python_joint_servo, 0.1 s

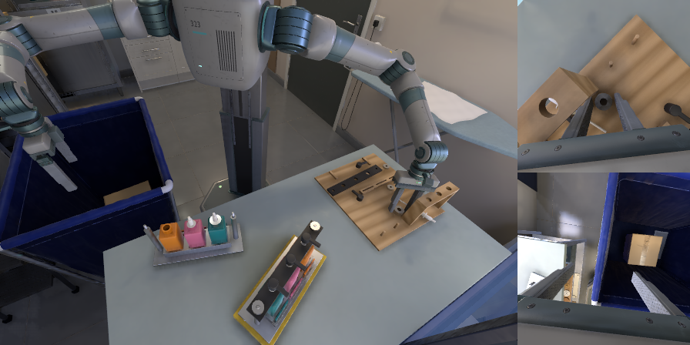R joints 84 57 -92 108 -96 84 -84, 565 -339 230, 0 0 -100, -70 -71 0, 128. L joints 120 125 -140 91 75 -55 -16, 214 760 25, 21 3 -98, 14 -99 0, 48. Torso joints 859. Base. Camera 865 381 789, -64 -20 -74, -30 95 1
right.servo_j([1.461, 0.996, -1.601, 1.887, -1.668, 1.474, -1.462])
right.gripper.move(0.128)
left.servo_j([2.098, 2.173, -2.441, 1.585, 1.309, -0.964, -0.280])
left.gripper.move(0.048)
torso.move(0.859)
base.move(0.000, 0.000, 0.000)

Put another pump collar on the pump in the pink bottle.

left.servo_j([2.101, 2.172, -2.447, 1.581, 1.311, -0.963, -0.282])
left.gripper.move(0.031)
